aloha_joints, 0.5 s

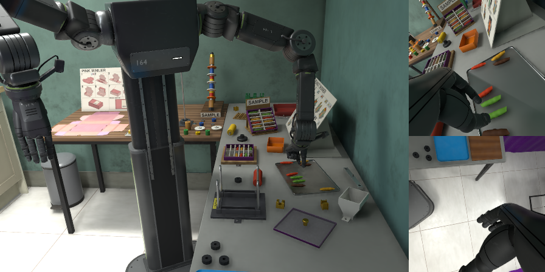R joints -42 129 21 99 119 -68 12, 421 -359 445, -70 -12 -71, 70 12 -71, 81, tips 13 -10 103, 18 89 104, 3 90 105, -11 90 102, -24 88 86. L joints 52 65 -117 83 -101 63 24, 227 483 98, 7 17 -98, 99 -13 5, 10, tips 13 -24 105, 13 -55 105, 5 -37 62, -8 -34 55, -18 -33 50. Torso joints 902. Base. Camera 1219 -265 716, -87 32 -37, 36 93 -6
[0.902, 1.129, -2.039, 1.440, -1.766, 1.101, 0.418, 0.12, 0.013, -0.024, 0.105, 0.013, -0.055, 0.105, 0.005, -0.037, 0.062, -0.008, -0.034, 0.055, -0.018, -0.033, 0.050, -0.740, 2.257, 0.361, 1.730, 2.077, -1.183, 0.216, 1.00, 0.013, -0.010, 0.103, 0.018, 0.089, 0.104, 0.003, 0.090, 0.105, -0.011, 0.090, 0.102, -0.024, 0.088, 0.086, 0.902, 0.000, 0.000, 0.000]

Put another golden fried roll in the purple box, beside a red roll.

[0.838, 0.822, -2.075, 0.991, -1.795, 1.085, 0.204, 0.12, 0.013, -0.024, 0.105, 0.013, -0.054, 0.105, 0.005, -0.037, 0.062, -0.008, -0.034, 0.055, -0.018, -0.033, 0.050, -0.739, 2.255, 0.360, 1.734, 2.074, -1.180, 0.219, 1.00, 0.013, -0.010, 0.103, 0.018, 0.089, 0.104, 0.003, 0.090, 0.105, -0.011, 0.090, 0.102, -0.024, 0.088, 0.086, 0.903, 0.000, 0.000, 0.000]
